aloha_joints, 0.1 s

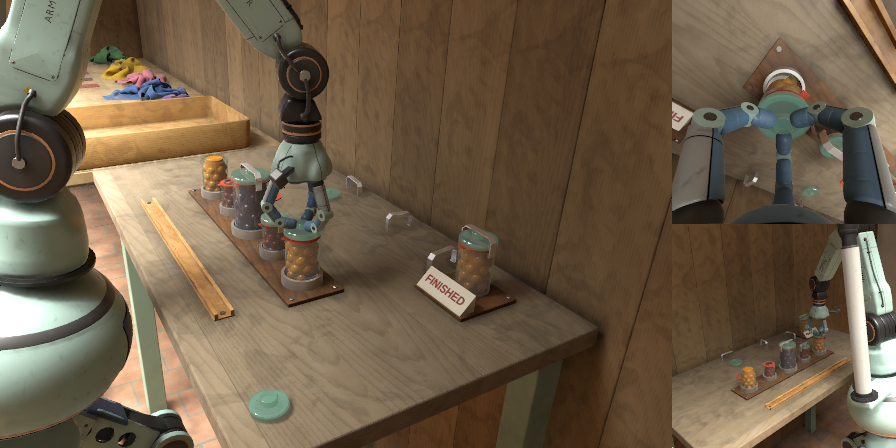R joints 16 5 128 5 37 -122, 324 -100 107, 0 0 -100, -20 98 0, 17, tips 0 -17 132, 15 7 132, -13 8 132. Torso joints 216. Base. Camera -39 -840 491, 45 79 -42, 87 -49 2
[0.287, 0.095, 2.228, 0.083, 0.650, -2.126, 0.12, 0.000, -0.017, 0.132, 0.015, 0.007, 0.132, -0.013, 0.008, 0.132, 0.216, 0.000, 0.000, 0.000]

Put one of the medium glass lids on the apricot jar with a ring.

[0.287, 0.099, 2.230, 0.083, 0.643, -2.126, 0.01, 0.000, -0.012, 0.129, 0.009, 0.004, 0.129, -0.008, 0.004, 0.129, 0.216, 0.000, 0.000, 0.000]
